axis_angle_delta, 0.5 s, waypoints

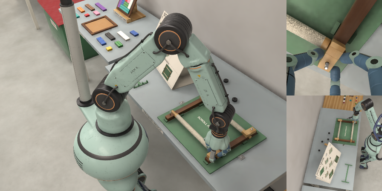R 271 -311 48, 1 7 -100, 1 -100 -7, 29, tips 0 -29 147, 14 11 143, -16 12 144. Base. Camera -274 -829 1047, 33 67 -66, 86 -51 -10

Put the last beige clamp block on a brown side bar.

position: 0.0 0.0 0.2; gripper: 4.4; thumb: 0.0 -0.1 0.1; index: 1.3 0.4 0.3; middle: -0.9 0.3 0.2
base: 0.0 0.0 0.0
